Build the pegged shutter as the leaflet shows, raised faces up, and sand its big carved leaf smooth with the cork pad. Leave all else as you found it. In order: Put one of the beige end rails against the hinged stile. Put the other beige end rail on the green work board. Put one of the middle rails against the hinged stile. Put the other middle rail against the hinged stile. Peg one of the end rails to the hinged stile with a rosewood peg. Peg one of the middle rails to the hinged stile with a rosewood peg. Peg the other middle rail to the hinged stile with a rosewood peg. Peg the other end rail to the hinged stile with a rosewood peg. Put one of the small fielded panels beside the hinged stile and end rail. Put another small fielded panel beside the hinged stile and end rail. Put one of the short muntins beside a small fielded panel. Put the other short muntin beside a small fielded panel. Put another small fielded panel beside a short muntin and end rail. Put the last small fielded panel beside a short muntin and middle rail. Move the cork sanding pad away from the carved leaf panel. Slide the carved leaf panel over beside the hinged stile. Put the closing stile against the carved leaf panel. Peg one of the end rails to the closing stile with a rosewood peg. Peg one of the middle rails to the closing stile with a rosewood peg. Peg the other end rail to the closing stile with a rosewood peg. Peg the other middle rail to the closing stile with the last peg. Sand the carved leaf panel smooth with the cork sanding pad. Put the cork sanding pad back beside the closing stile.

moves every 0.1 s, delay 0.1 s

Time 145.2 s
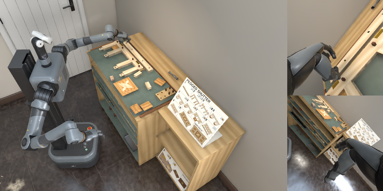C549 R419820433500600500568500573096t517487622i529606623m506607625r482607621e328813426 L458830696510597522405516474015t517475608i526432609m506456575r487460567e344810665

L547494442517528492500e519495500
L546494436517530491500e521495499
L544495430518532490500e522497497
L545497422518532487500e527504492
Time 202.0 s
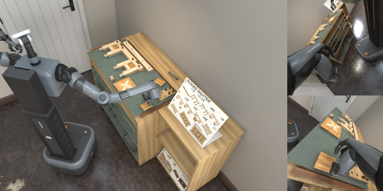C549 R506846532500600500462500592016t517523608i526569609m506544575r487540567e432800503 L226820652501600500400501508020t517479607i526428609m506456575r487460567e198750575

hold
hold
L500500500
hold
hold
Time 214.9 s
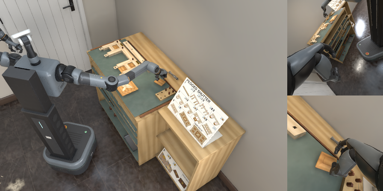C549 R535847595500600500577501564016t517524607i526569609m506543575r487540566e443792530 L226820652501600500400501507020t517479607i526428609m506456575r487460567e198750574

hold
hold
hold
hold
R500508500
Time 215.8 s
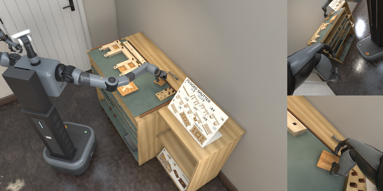C549 R536852595499600500577501564016t517524607i526569609m506543575r487540566e443795532 L226820652501600500400501507020t517479607i526428609m506456575r487460567e198750574

R500510499
R499505500
hold
hold
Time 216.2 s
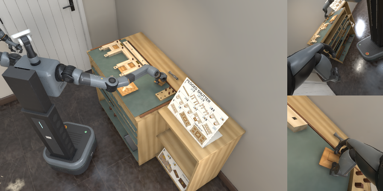C549 R536857595500600500577501564016t517524607i526569609m506543575r487540566e442797533 L226820652501600500400501507020t517479607i526428609m506456575r487460567e198750574

Rt500499501
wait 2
Rt500505501i500495500
Rt500505500
Ri500495500
hold
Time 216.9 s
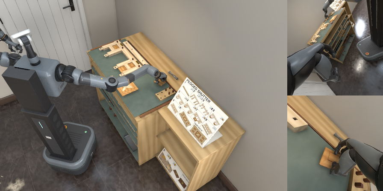C549 R535857595500600500577500564012t517526608i526565609m506543575r487540566e442797533 L226820652501600500400501507020t517479607i526428609m506456575r487460567e198750574

Rt500501500i500500499
Rt500500499i500498499m500500499
Rt501501499i500496498m500500497r500500498
Rr500500497
Rt501503499i500496499m500500497
Rm500500497r500500497
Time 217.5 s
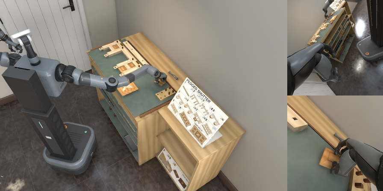C549 R536857595500600500577500564010t517527607i526564608m506543572r487540564e442797533 L226820652501600500400501507020t517479607i526428609m506456575r487460567e198750574

R500497499t500502499m500500497
R500489500r500501498
R498476502
R492464506500501500500t501504499i500494498m500501498r500501498
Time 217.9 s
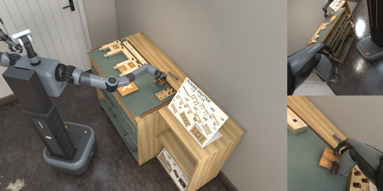C549 R536854595499600500577501564010t517527607i526564609m506543569r487541561e443796532 L226820652500600500400500507020t517479607i526428609m506456575r487460567e198750574

R480466514
R466482523500502500500t501506498i500493497m500500497r500501497e499485481
R458495529500503500500e498488483
R456500532500503501500i500493497m500500497r500501498
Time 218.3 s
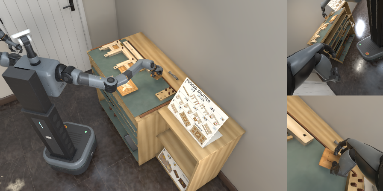C549 R525843602500600499579500562010t517527608i525564609m506544566r487542559e443789525 L226820652501600500400501507020t517479607i526428609m506456575r487460567e198750574

R455500532501503501500
R456500531501503500500
R455500531500503500500
R456500531500503501500
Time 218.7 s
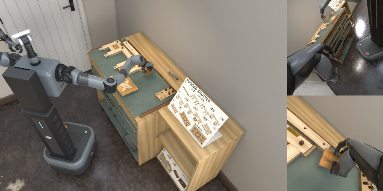C549 R506843616501600500581500558011t517527608i525564609m506544564r486543557e442788522 L226820652500600500400500507020t517479607i526428609m506456575r487460567e198750574

R457500531
R456500532500502501500
R456499531500503500500
R456500531501503500500
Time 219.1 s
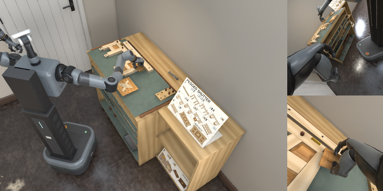C549 R486843629500600500584500555011t517527608i525564609m506544564r486543557e443791526 L226820652500600500400500507020t517479607i526428609m506456575r487460567e198750574

R457500531500503501500e501512524
R457500531500503501500e500513528
R456499532500503500500
R456500531500503500500
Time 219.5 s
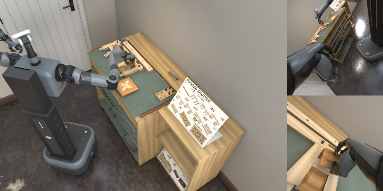C549 R467843643500600500586500551011t517527608i525564609m506544564r486543557e443796537 L226820652500600500400500507020t517479607i526428609m506456575r487460567e198750574

R456500531500502500500
R456500531500502501500
R456500531500503501500
R456500531500503500500
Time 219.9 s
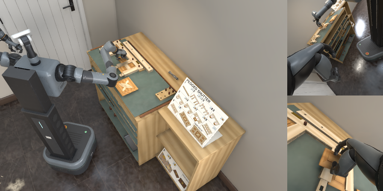C549 R448843656500600500588501547011t517527608i525564609m506544564r486543557e440804552 L226820652500600500400500507020t517479607i526428609m506456575r487460567e198750574

R456500531500503500500e484510540
R456500531501503500500e482507541
R456500532501503500500
R456500531500503500500
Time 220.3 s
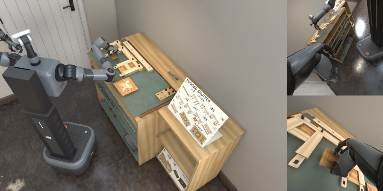C549 R429843669500600500590500543011t517527608i525564609m506544564r486543557e432809569 L226820652500600500400500507020t517479607i526428609m506456575r487460567e198750574

R455500531500503500500
R456500531500502500500
R457500531501502500500
R457500530501503500500e467493536
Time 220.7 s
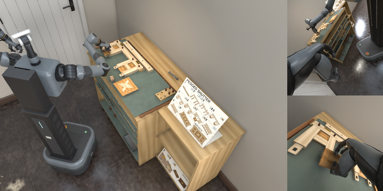C549 R410843683500600500592500539011t517527608i525564609m506544564r486543557e420811587 L226820652500600500400500507020t517479607i526428609m506456575r487460567e198750574

R464506525
R479516515500501500500
R492519506
R499510501
